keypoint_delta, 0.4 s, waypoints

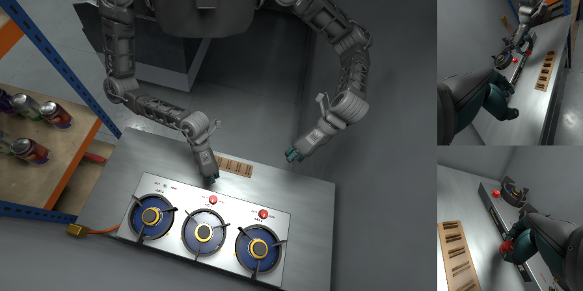R 4 795 248, 1 100 0, 36 0 -93, 22, tips 15 27 124, 24 64 125, 6 65 125, -10 42 56. L 298 682 284, 8 100 -2, 81 -5 59, 36, tips 15 -22 124, 24 -72 126, 7 -72 126, -10 -40 66. Base. Camera 917, 4 91 41, 100 -4 0

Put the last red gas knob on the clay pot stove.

R470486494496500482506500522t501512497i499493499m501494498r500499501 L500500500497500498504499503t500501500i500500500m500500500r500500500 B500500500
